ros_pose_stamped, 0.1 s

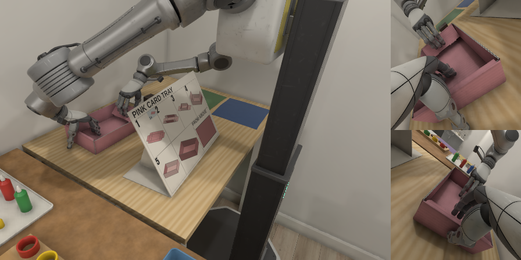R 545 31 44, 1 15 -99, 4 99 15, 37, tips 15 26 134, 25 78 135, 7 79 135, -11 76 131. L 572 264 15, 0 -2 -100, 5 100 -2, 104, tips 9 10 133, 25 -112 135, 6 -119 134, -11 -113 132. Base. Camera -196 785 630, 40 -74 -54, -86 -51 7
right_pose: {position: {x: 0.5452, y: 0.0306, z: 0.0440}, orientation: {x: 0.023, y: 0.997, z: 0.077, w: 0.004}}
right_gripper: {position: 0.0367}
right_thumb: {thumb_x: 0.0146, thumb_y: 0.0260, thumb_z: 0.1338}
right_index: {index_x: 0.0245, index_y: 0.0784, index_z: 0.1350}
right_middle: {middle_x: 0.0067, middle_y: 0.0795, middle_z: 0.1352}
right_ring: {ring_x: -0.0112, ring_y: 0.0759, ring_z: 0.1312}
left_pose: {position: {x: 0.5724, y: 0.2642, z: 0.0154}, orientation: {x: 0.024, y: 1.000, z: -0.011, w: 0.003}}
left_gripper: {position: 0.1037}
left_thumb: {thumb_x: 0.0087, thumb_y: 0.0102, thumb_z: 0.1330}
left_index: {index_x: 0.0251, index_y: -0.1124, index_z: 0.1347}
left_middle: {middle_x: 0.0059, middle_y: -0.1194, middle_z: 0.1343}
left_ring: {ring_x: -0.0113, ring_y: -0.1126, ring_z: 0.1317}
base: {forward: 0.0000, left: 0.0000, turn_left: 0.000}

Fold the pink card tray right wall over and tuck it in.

right_pose: {position: {x: 0.5453, y: 0.0293, z: 0.0389}, orientation: {x: 0.023, y: 0.999, z: 0.039, w: 0.002}}
right_gripper: {position: 0.0189}
right_thumb: {thumb_x: 0.0135, thumb_y: 0.0305, thumb_z: 0.1335}
right_index: {index_x: 0.0246, index_y: 0.0747, index_z: 0.1350}
right_middle: {middle_x: 0.0067, middle_y: 0.0765, middle_z: 0.1352}
right_ring: {ring_x: -0.0113, ring_y: 0.0761, ring_z: 0.1308}
left_pose: {position: {x: 0.5714, y: 0.2663, z: 0.0104}, orientation: {x: 0.025, y: 1.000, z: 0.001, w: 0.000}}
left_gripper: {position: 0.0949}
left_thumb: {thumb_x: 0.0083, thumb_y: 0.0100, thumb_z: 0.1330}
left_index: {index_x: 0.0251, index_y: -0.1123, index_z: 0.1347}
left_middle: {middle_x: 0.0069, middle_y: -0.1084, middle_z: 0.1363}
left_ring: {ring_x: -0.0112, ring_y: -0.1128, ring_z: 0.1316}
base: {forward: 0.0000, left: 0.0001, turn_left: 0.000}
